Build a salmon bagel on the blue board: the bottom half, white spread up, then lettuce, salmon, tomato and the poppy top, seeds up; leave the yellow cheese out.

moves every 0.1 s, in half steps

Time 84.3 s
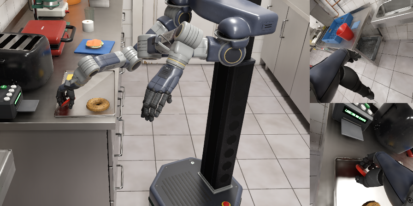C532 R408712580501600500412501547033t517539625i521588626m505585626r487588622l473590609e473679632 L501652485500600500565500576096t515512623i521394624m504394625r487393622l472396602e494635565

R502492501m499500498
Rm499503499
Rm499504500
Rm500503501
Ri500487500m500489501r500486500l496502500
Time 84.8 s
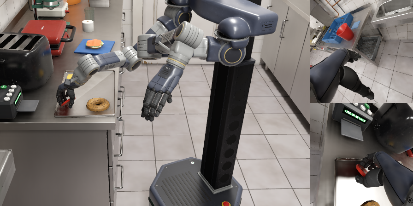C532 R409711580502600500412502547034t517539625i521588626m504588625r487588622l473590609e472679632 L501651485500600500565500576096t515512623i521394624m504394625r487393622l472396602e494635565

Ri501489501m499492503r500485500l496500500
Ri502492502m499491503
Ri501492501m500490502l500496501
Ri500492501m500488500l501495501
Ri499490500m501487499l501495501
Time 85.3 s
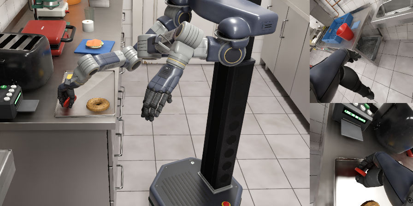C532 R409711580502600500412502547019t517539625i522573627m503572628r487574622l470587610e472679632 L501651486500600500565500576096t515512623i521394624m504394625r487393622l472396602e494635565

Ri499490500m501487498l501496500
Ri499488499m501489498l501496500
Ri499488498l501496500
Ri499491498m500496499l501495500
Ri500494498l501495500
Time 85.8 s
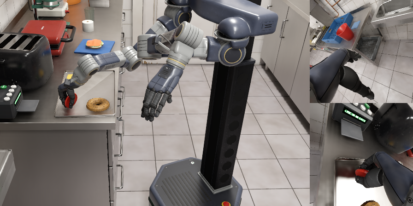C532 R409711580502600500412502547006t516537625i521558627m504558626r487574622l471579610e472679632 L501651485500600500565500576096t515512623i521394624m504394625r487393622l472396602e494635565

Rl501496499
Rl501497499
hold
R501486502
R501470502
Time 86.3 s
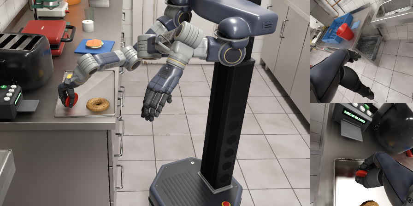C532 R408709580502600500412502547006t516536625i522557626m504558626r487574622l472575609e472679632 L501651485500600500565500576096t515512623i521394624m504394625r487393622l472396602e494635565

R501456510
R502448520
R504460520
R503482510500498500500
hold
